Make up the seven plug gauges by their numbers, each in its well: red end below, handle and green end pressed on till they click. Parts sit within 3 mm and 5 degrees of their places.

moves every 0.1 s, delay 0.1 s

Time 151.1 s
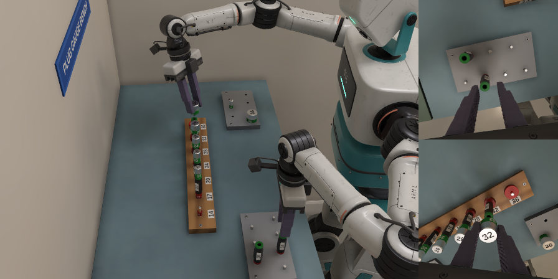C540 R486712538521597485558500581031e541650577 L542723428499600500502500600034e577657361

hold
L500500500
hold
L500502500
R500503500 L498510500
R499507501 L497519499
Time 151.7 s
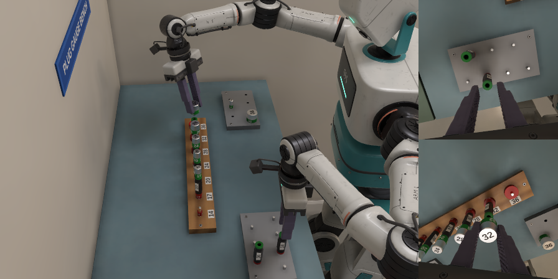C540 R486712538521597485558500582031e541650577 L543724427500600500503500600034e578658361

R499508501 L498525499
R500506500 L500526500
R501506500 L500519500
R500507500 L500512500501501500475
R500509500 L500506500
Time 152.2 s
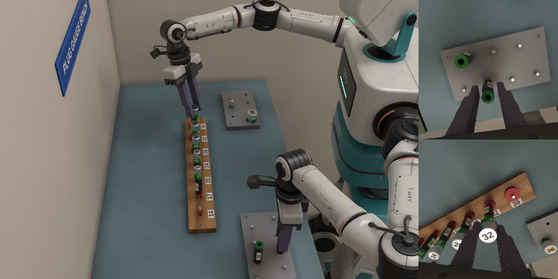C540 R486716538521597485558500582031e541652578 L542736427500600500503500600034e577660361

R500509500 L500502500500500500500
R500510500
R500512501
R500517501
R500520501
